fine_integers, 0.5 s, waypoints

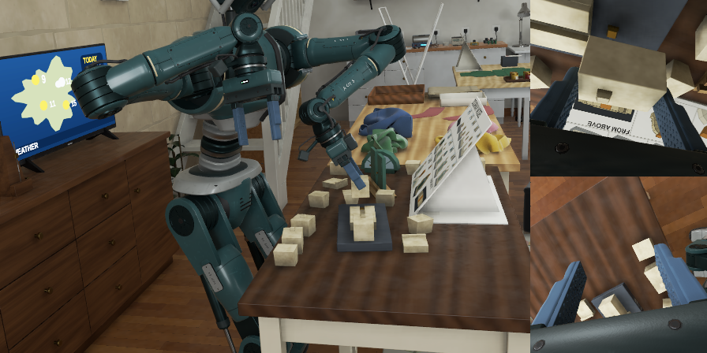R 303 -364 289, 18 -19 -96, -98 -1 -19, 66. L 350 27 96, 47 20 -86, -40 92 -1, 67. Base. Camera 914 -1365 522, -50 83 -26, 86 50 -7
30349,-36412,28891,21926,-22080,4177,6560,34966,2704,9648,-5317,25640,1365,6735,0,0,0

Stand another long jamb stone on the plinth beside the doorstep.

30334,-36425,28895,21927,-22084,4186,6560,35207,2798,8520,-5158,25698,1350,5900,2,-3,0
